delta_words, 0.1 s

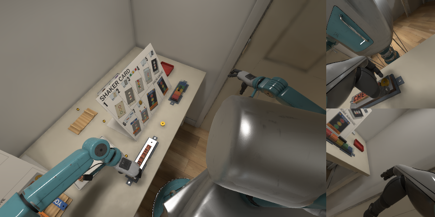R 431 597 560, 5 92 38, -46 -32 83, 96, tips 15 -12 123, 21 106 124, 4 106 125. L -102 677 107, 0 100 0, -96 0 28, 18, tips 15 -24 125, 16 -70 125, 7 -44 74. Base. Camera 1528, 4 84 54, 100 -4 0

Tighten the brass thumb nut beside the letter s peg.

R right 0t500500500i500500500m500500500 L right 1 up 7 away 2 tipnear 1 cw 9 open 1t500500500i500500500m500500500 B500500500
